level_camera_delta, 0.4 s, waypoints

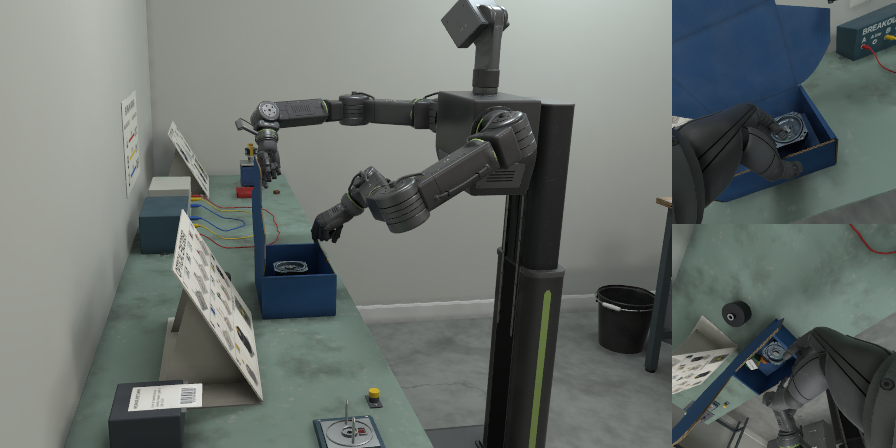R -180 372 1841, 21 26 -94, -7 97 25, 35, tips 13 7 104, 12 72 105, 5 37 62, -8 34 56, -18 33 50. L -18 519 1734, -11 93 35, 95 0 31, 22, tips 13 -15 105, 13 -63 105, 6 -37 62, -8 -34 56, -18 -33 50. Base. Camera 655, 1 26 96, 100 -2 0

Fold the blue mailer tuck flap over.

R467489468492544457500t500500500i500500500m500499500l499500499 L500500500t500500500i500499500m500500500r500500500l500500501 B500500500
